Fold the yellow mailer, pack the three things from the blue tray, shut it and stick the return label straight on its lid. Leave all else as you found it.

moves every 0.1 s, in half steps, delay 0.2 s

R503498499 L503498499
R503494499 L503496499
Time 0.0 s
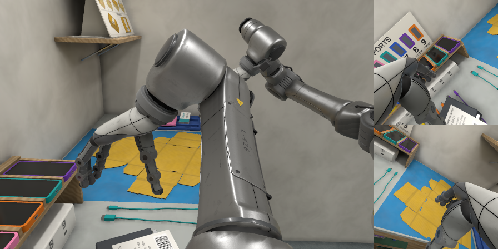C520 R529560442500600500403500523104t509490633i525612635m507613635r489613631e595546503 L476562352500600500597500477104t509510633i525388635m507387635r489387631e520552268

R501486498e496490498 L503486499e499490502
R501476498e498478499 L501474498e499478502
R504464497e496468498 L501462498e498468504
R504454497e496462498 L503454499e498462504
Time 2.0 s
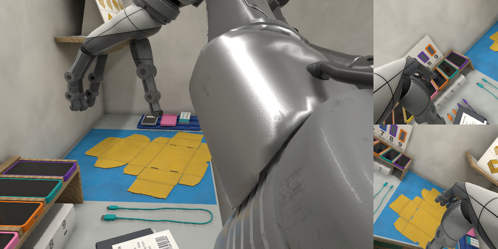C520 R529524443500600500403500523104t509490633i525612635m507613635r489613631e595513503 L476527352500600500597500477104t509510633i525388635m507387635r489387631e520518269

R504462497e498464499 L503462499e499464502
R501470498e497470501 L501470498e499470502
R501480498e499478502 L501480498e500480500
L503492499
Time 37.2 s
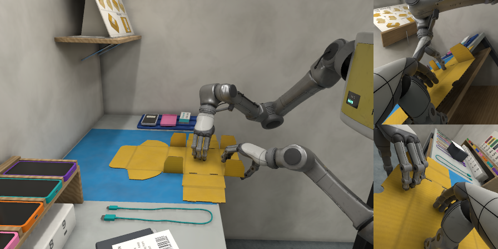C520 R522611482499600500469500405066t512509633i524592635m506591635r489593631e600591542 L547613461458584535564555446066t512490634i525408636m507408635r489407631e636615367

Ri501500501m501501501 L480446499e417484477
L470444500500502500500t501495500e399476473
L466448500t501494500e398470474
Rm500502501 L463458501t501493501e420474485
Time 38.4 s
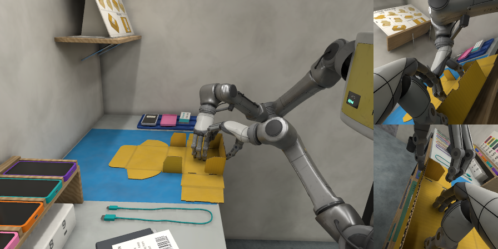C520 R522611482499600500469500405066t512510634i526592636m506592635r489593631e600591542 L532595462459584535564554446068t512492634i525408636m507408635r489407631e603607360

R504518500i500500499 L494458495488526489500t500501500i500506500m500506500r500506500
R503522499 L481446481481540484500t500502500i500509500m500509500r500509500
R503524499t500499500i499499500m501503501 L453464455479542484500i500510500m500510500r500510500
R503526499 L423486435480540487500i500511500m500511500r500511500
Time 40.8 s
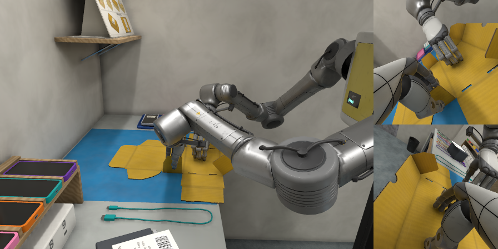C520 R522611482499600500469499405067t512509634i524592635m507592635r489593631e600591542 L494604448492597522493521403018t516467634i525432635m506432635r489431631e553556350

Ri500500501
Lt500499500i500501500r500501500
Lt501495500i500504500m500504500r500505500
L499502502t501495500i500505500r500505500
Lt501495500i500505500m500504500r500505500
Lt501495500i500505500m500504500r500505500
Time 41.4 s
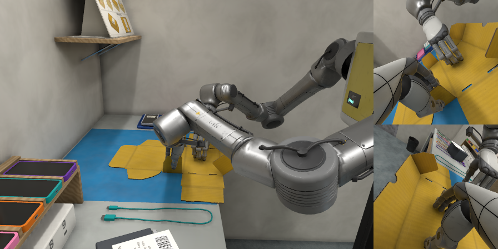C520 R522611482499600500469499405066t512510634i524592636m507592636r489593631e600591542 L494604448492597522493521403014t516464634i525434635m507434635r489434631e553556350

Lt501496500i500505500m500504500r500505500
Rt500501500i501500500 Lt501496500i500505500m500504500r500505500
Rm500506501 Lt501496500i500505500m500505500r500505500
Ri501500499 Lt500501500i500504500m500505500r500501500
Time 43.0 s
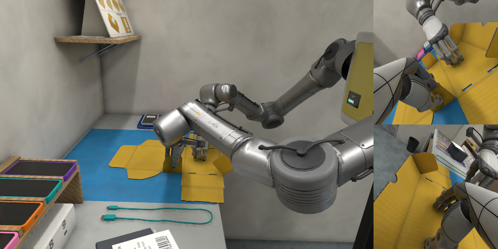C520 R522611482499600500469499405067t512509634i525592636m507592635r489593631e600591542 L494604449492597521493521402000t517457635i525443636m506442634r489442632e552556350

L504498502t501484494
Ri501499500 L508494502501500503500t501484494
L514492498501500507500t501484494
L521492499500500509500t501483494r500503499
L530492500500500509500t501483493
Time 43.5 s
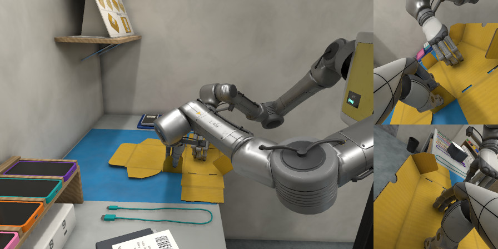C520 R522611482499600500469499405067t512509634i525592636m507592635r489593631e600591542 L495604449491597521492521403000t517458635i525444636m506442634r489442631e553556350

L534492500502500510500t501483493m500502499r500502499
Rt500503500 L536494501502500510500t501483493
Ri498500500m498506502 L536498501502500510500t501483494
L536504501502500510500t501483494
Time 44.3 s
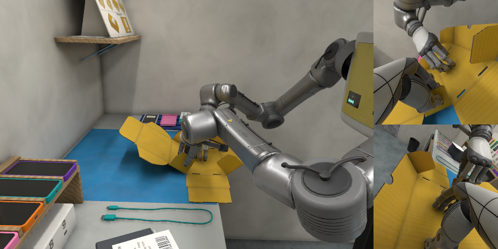C520 R522611481499600499470499405068t512508633i526592635m507594635r489593631e600591542 L505602448475594522489520403000t517458634i525443636m506443634r489443631e559560339

L523526503501502507500t501484494r500502499
Ri499501501m497503503 L519524503500502504500t501485495i498510496e512516495
L514522503499500502500t500486495i499511495e509512496
Rm497503502 L506520501500500500500t500486495
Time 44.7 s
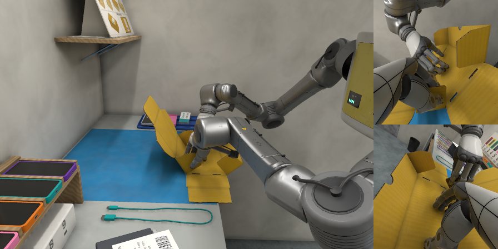C520 R522611481499600500470499405068t512509634i524592635m507594635r489593631e600590542 L510604447468592523488520403000t517456634i524442636m507442634r488443631e563565336

Ri500501500m497502502 L504520502t500486495r500501500
Rt501506500 Lt500486495
Lt500487495
Rm498502501 Lt500487495r500502499
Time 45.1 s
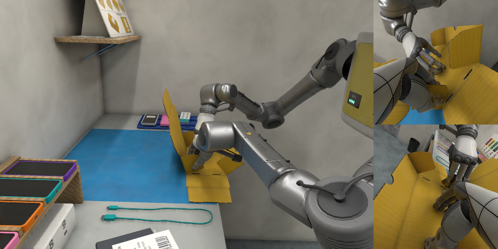C520 R522611481498600499471499404068t512509634i524592636m507594636r489593631e600591542 L511606447466591523487520403000t518456634i526441636m507442634r488444631e564567336

Ri501502499 Lt500487496
Rm498501501 Lt500485495i497513495m500503499
Lt501478492i496517493m499505498r501502499
Lt501478491i496518493
Rt501507501m498500502 L501516503t501478490i495518492m499506497
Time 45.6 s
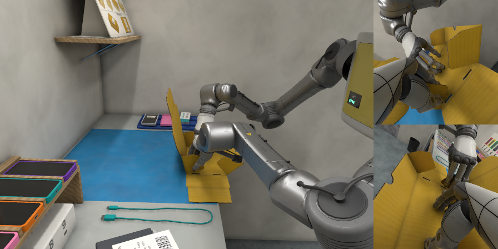C520 R522611482499600500470499405068t512509634i525593635m506594635r489593631e600591542 L511607447467591523487520403000t518456634i526441636m507442634r488444631e564567336

L504520502t501478491i495518492
Ri500499500 L505524503t501478491
Rm498499502 L506524501t500479491i498519492
Lt500478491
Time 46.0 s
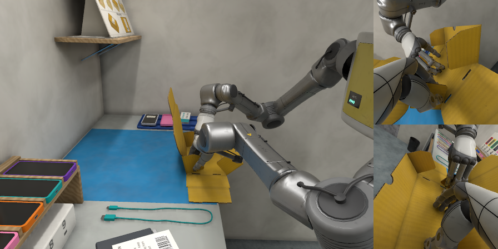C520 R522611481499600500470500405069t512509634i525593635m506594635r489593631e600591542 L512607447466591523487520403000t518455633i523441636m506442634r489444631e565567336

Rt501508500 L501518503t500479491
Lt500479491i501520491
Rm498498502 Lt500479491
R497502501500500500500 Lt500479491
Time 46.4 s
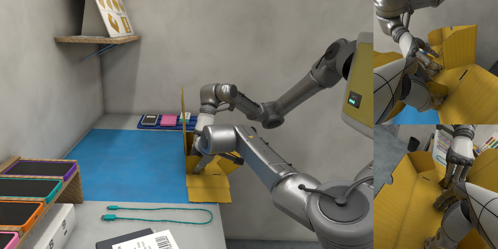C520 R522611481499600500470500405068t512509634i525592635m506594635r489593631e600591542 L513608448466591523487520403000t518455634i519441636m506443634r489444630e565568336

Rt501508500 Lt499479491i503520491
Rt500501500 Lt499479491
Rt499495500m500499500 Lt498479491i500519491
Rt499494500 Lt499478491i495514494m500504499
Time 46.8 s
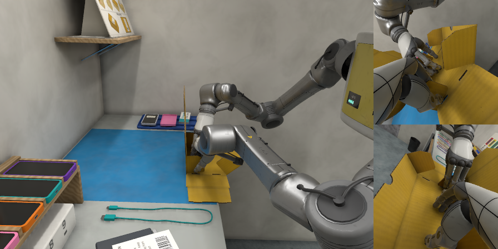C520 R521610481498600500471499404060t513516634i525592635m505592636r489593631e599590542 L512609448467591523487520403000t518455633i521441636m506443634r489444630e565568336

R502498501500500500500m501501500 L504510502t499477490
Rm501501500 Lt499477491i495515493m500505498
Rm501501499 Lt499478491i495517493
Lt498479491i496518492
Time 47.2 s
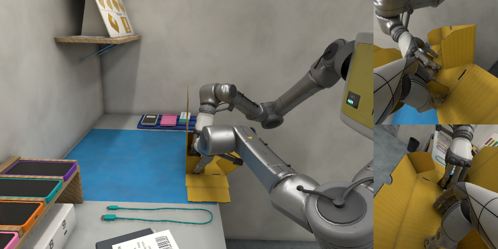C520 R521610481498600499470499404065t512511634i525592635m505591636r489593631e600591542 L512609447467591523487520403000t518456634i526442636m506443635r489443631e566568335

Rt500498499i500501500m501501499r500501500 Lt498480491i498520491
Rt499495500i500504501m500505500r500504500 L503512499t498480491
R501498498t499492500i500508501m500508500r500508500 L504516500t498479491i497518491
R504470500497502496500t498490500i500510500m500510500r500510500 L505518503t498478491i494515493
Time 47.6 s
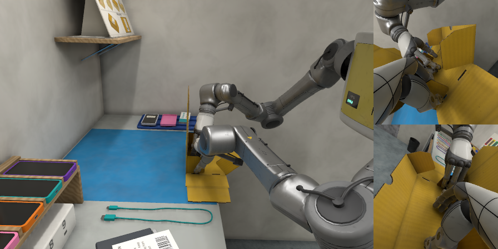C520 R522610482498600499470499404066t512510634i525592635m506592635r489593631e600590543 L512609448467591523487520403000t518455633i525441636m506443635r489444631e566568335

R510434503496502495500t498490500i500510500m500510500r500511500 L505522503t498477491i494514494
R510406512493508496500t498490499m500510500r500510500 L506524501t498478491
R506392519487520495500t499490498i500509498m500511499r500510499e483478516 L504526500t503476490
R514398548472538492500t499490496i500511496m500511497r500510497e520496522 Lt502476490
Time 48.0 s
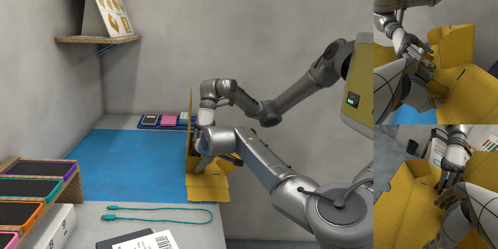C520 R523603482500600498470498405090t510498634i525604636m506604635r489604632e598588544 L512610448466591523487520403000t518456633i525442636m506443634r489443631e566569335

R525414583456554489500t499488495i500512495m500511495r500510495e568516531 Lt502476490
R537438607448562487500t499489495i500511494m500510494r500511494e601530527 Lt502477490
R542460614447564486500t499489495i500511493m500511493r500511493e619540514 Lt502477490
R542492605445566485500t499488495i500511492m500510493r500510493e628554483 Lt502477490
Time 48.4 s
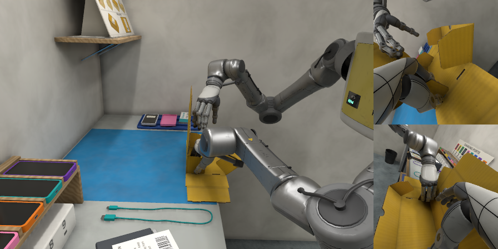C520 R526582491501598478445482418104t508485630i525617632m506618632r489618629e603587549 L512610447466591524487520403000t518455633i526441636m506442635r489443631e566569335

R540520593441570483500t499490493i500511491m500510492r500509492e632566449 Lt502477490
R538544578439574482500t499490492i500511491m500509492r500509492e632572415 Lt502477490
R537562567439574484500t499492493i500511490m500509492r500510491e623568386 Lt502477490
R534572547440574485500t500494494i500508492m500509492r500508493e606562357 Lt502477490
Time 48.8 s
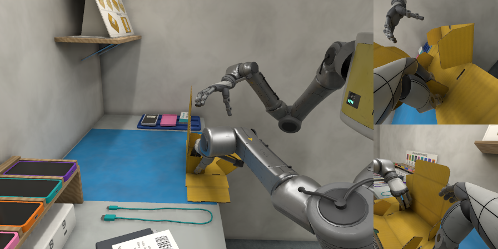C520 R534577512490581442413464466104t506469623i525631622m506631623r489631619e630598546 L512610447466591524487520403000t518455633i526441636m506442635r489443631e566569335

R530580525441574483500r500506494e602546348 Lt502477490
R520592479441574483500r500503497e604526340 Lt502477490
R510598438442572486500e590510317 Lt502477490
R504568441460550490500e553502359 Lt502477490
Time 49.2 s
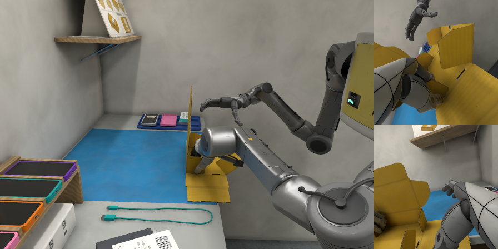C520 R540590521459552425409475532104t506462615i525642612m506642613r489642610e655611518 L512610447466591524487520403000t518455633i526441636m506442635r489443631e566569335

R500526470484522496500e518498435 Lt502477490
R500508496e503500486 Lt502477490
Re501500498 Lt502477490
Lt502477490
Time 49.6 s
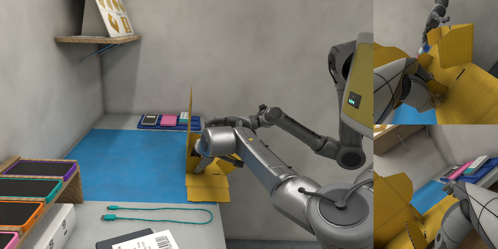C520 R540603512436534431426496567104t506461615i525643611m506643612r489643608e667612492 L512610447466591524487521403000t518455633i526441636m506442635r489443631e566569336

R500500500 Lt502477490
Lt502477490
Re516496533 Lt502477490
Re534488574 Lt502477490
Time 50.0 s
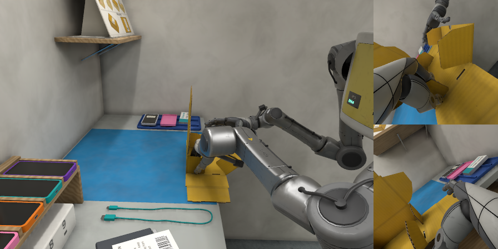C520 R540603512436534431426496567104t506461615i525643611m506643612r489643608e667612491 L512610447466591524487520403000t518455633i526441636m506442635r489443631e566569335

R501500503e539482590 Lt502477490
Re533478589 Lt502477490
Re526474585 Lt502477490
Re521474581 Lt502477490
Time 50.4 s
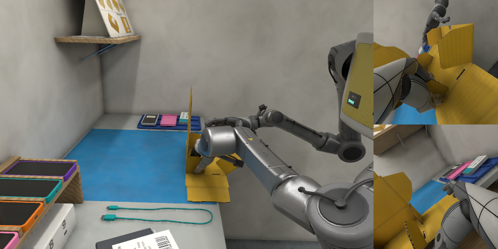C520 R540603512436535431426496567104t506461615i525643611m506643612r489643608e673610504 L512610447466591524487520403000t518455633i526441636m506442635r489443631e566569335

Re515474575 Lt502477490
Re510474568 Lt502477490
R500506491500504500500e506486528 Lt502477490
R498516474500510500500e502514458 Lt502477490
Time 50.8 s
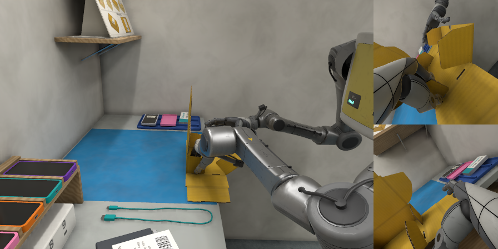C520 R540603512436535431426496567104t506461615i525643611m506643612r489643608e677604521 L512610447466591524487520403000t518455633i526441636m506442635r489443631e566569335

R495516466497518501500e496534394 L505526503t502477490
R491508473497526501500e487538360 Lt502477490
R487502486498526499500e478528374 Lt502477490
R481498497499522497500e472518415 Lt502477490
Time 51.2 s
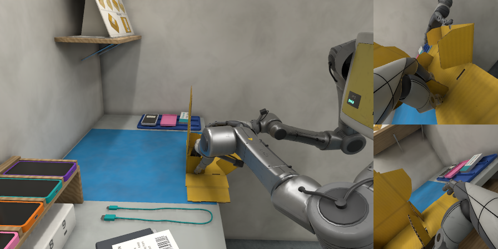C520 R539606507429534438433496574104t506461615i525643611m506643612r489643608e678606515 L512610447466591524487520403000t518455633i526441636m506442635r489443631e566569335

R474492498499508493500e465512489 Lt502477490
R465486493500490491500e459506571 L505526503t502477490
R459484488500478487500e448498622 Lt502477490
R457486487500472482500t500499499 Lt502477490
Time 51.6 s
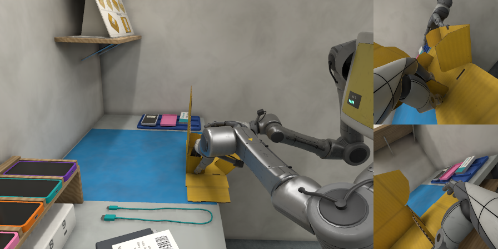C520 R535605506424536445441499581104t506461615i525643611m506643612r489643608e672611498 L512610447466591524487521403000t518455633i526441636m506442635r489443631e566569336

R462488482498468483500 Lt502477490
R465488480498464487500 Lt502477490
R472492476497464489500 Lt502477490
R480496478497466489500 Lt502477490
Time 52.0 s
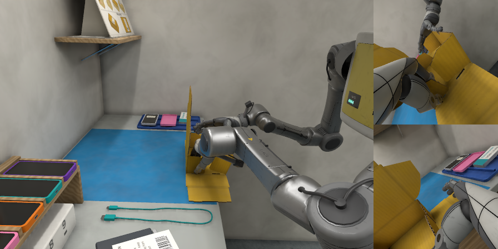C520 R527602502442543430425507566104t506461614i525643611m506643612r489643608e660608525 L512610448466591524487520403000t518455633i526441636m506442635r489443631e566569335

R488498485497476492500 Lt502477490
R495500493499488497500 Lt502477490
R498500499 Lt502477490
Lt502477490
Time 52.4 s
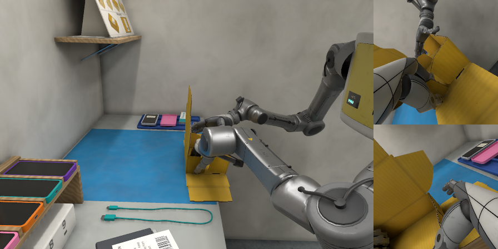C520 R524602497461544419414513548104t506461614i525643611m506643612r489643608e649599546 L512610448466591524487520403000t518455633i526441636m506442635r489444631e566569335

Lt502477490
R493500496498490499500 Lt502477490
R480500490497472496500 Lt502477490
R476498485496464495500 Lt502477490
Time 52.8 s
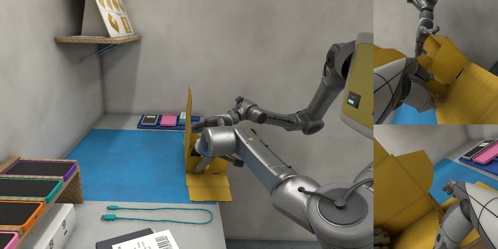C520 R524602497463544418413514547104t506461614i525643611m506643612r489643608e649598547 L512610448466591524487520403000t518455633i526441636m506442635r489444631e566569336

R481496484495468497500 Lt502477490
R490494479496472498500 Lt502477490
R494496477495472497500 Lt502477490
R495500484497480496500 Lt502477490
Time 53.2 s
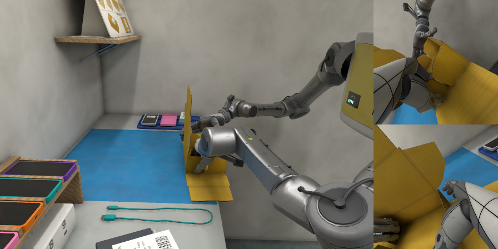C520 R520601493484541410405517525104t506460614i525643611m506643612r489643608e637585563 L512610448466591523487520403000t518455633i526441636m506443635r489444631e566569336

R497500494499492497500 Lt502477490
Lt502477490
Lt502477490
Lt502477490
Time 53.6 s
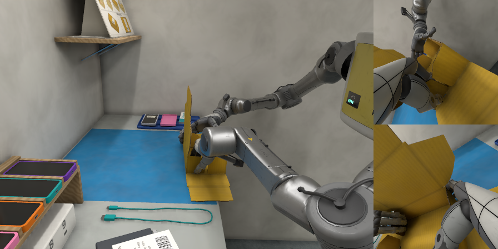C520 R520601491495540408403519513104t506460614i525643611m506643612r489644608e629575570 L512610448466591524487520403000t518455633i526441636m506443635r489444631e566569336

Ri500499501m500499500r500499501 L504520500t501488496i498509497m500503499r500501500
L504510500t500501500i500501500m500501500r500501500
L504502500i500499500m500499500r500499500
Rt500500501r500499501 L504500500
L504496497t500500499i500499500m500498500r500498500
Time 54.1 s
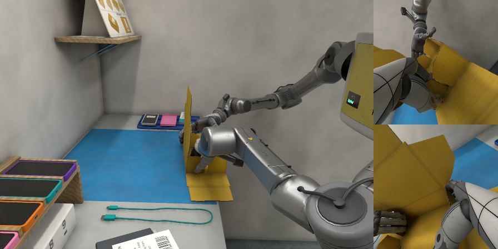C520 R520601491495540408403519513104t506460614i525642612m506642612r489643608e629575570 L513610448467591523488520403000t518456633i525440637m506442635r489444631e566569336

Rr500499501 L504490497i500499500r500498500
Rt500500499 L503474499t499504500i500495500m500495500r500494500
Ri499499501m500499501r500498501 L503452499t498510500i499491499m500492500r500491500
Rt500499499 L508430493502496501500t498514501i499489499m500489500r500491500
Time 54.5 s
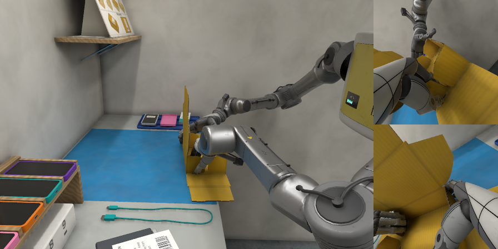C520 R520601491496540408403519513104t506461616i525643612m507643612r489643609e629575570 L513609448467592523487520403002t517458633i526438637m506440635r489442631e565568335

L515414483505488498500t498513500i500490499m501488500r500490500
L525416473515470492500t498511501i500491500m501488501r500489501
Ri500498502 L534434461527446487500t498511500i500491500m500489500r500488501
L540452449534430486500t498511500i500490500m500489500r499488500e605616494
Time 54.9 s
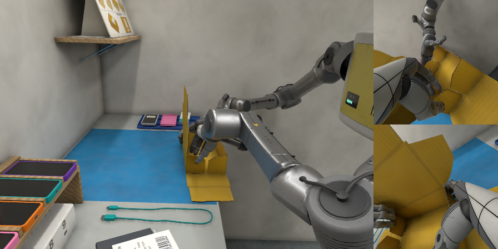C520 R520601491496540408403519513104t506461615i525643612m507642613r489643609e629575570 L514595447467591523491522403027t515471634i525427635m506429635r489431631e564564332

L545462440537424485500t498511500i500489500m500489500r499488500e623632514
Rt500500499 L545472435537422485500t498510500i500490500m500490500r500488500e628626540
Ri499498501 L543484439536422487500t499506500r500492500
L541504447528420494500
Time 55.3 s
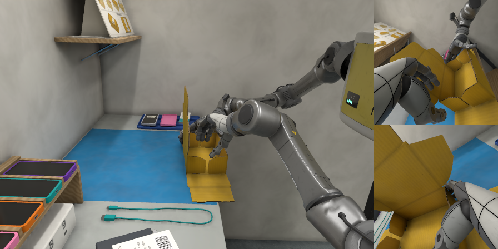C520 R520601491495540408403519513104t506461615i525643612m507642613r489642609e629575570 L522583437464589528538541417055t513485634i525414636m506414635r488415631e584584330

Ri499498501 L541532456516416504500
Rr500500501 L542560463506412510500e654578625
Ri500498501 L541588469501412512500e628546584
L533578479499434511500e574518536
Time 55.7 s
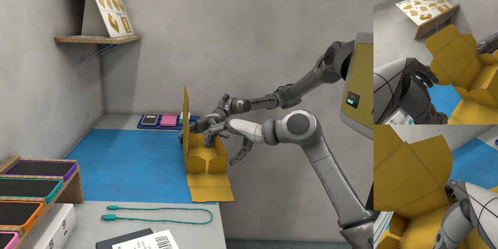C520 R520601491496540408403519513104t506461614i525642612m507642613r489642609e629575570 L530583424453585523577553464066t512490634i525408636m506408635r488407631e614608348

L518540491498468508500e526506511
Re495492504 Le504502505
hold
Rt500501500r500499500
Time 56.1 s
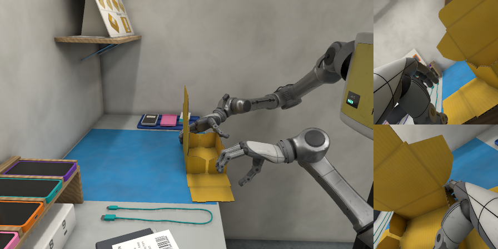C520 R520601491495540408403519513104t506461614i525641612m507642613r489643609e628575570 L536596419441581499581559502067t512491634i525408636m506408635r488407631e632614359

hold
Rm499499500
L501500498
Ri499499502 L504500497
hold
Rr501500500
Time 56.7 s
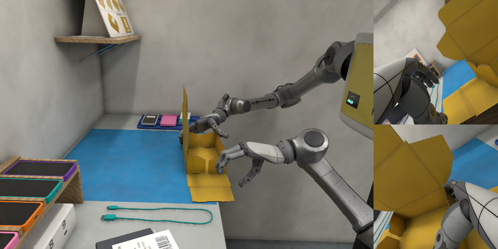C520 R520601491496540408403519513104t506461615i525641612m506642613r489642609e628574571 L536597419441581498581559502067t512491634i525408636m506408635r488407631e632614359

hold
hold
Rr500500499 L502530496500494500500
Rr499500500 L500562496500490500500
Ri500497501 L498574495e526500489
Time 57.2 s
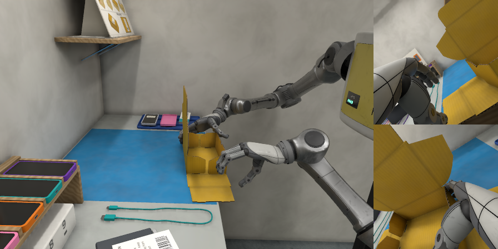C520 R520601491495540408403519513104t506461615i525643612m506642613r489642609e628574571 L536597419441581498581559502067t512491634i525408636m506408635r488407631e632614359

L493568496e512498481
L475544496e489498490
L460510495502500501500e469498500
Ri500498502 L467482494504500505500e473498500
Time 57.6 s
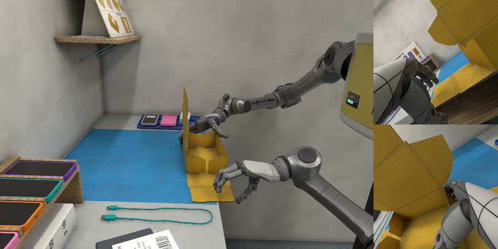C520 R520601491496540408403519513104t506461615i525641612m506642613r488643609e628574571 L534612418441581496581559505067t512491634i525408636m506408635r488407631e637614357

L486464493509500509500e488498496
L499446488521498516500e507498490
Rm500500501 L505434487535498523500t500499500e521500490
R504500497499498502500 L505422491553496528500e529502501
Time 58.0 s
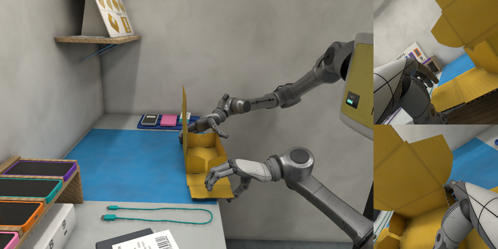C520 R520601491495540408403519513104t506461615i525642612m506642613r488643609e628574571 L528608417438578500578562509067t512491634i525408636m506408635r488407631e633614357

L502416496567492528500e524504515
Rt500500499i501498502 L500422513577492522500e501502516
L498434530578494516500t500498500e469500511
L495450549565496509500e447498515
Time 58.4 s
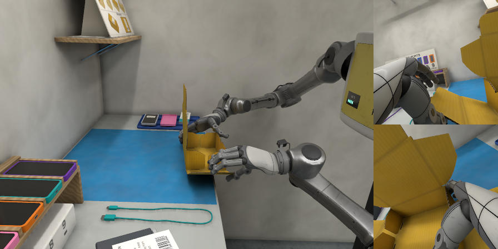C520 R520601491496540408403519513104t506461615i524642612m507642613r488643609e628573571 L528590417424560526565565540068t512491634i525408636m506408635r488407631e638614357

Rm500499500 L492466559545498505500e434496518
Ri501496503 L490486558510504498500t500498500e426492511
Rt500499499m499499499 L489502548483508493500e425488502
L492504528481506493500e450490497
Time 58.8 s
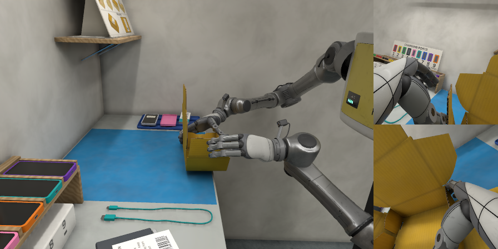C520 R520601491496540408403519513104t506461615i525642612m507642613r488643609e628573571 L527580429420540545560547565066t512490634i525408636m506408635r488407631e629614360

hold
hold
Lt500501500
Ri499498502
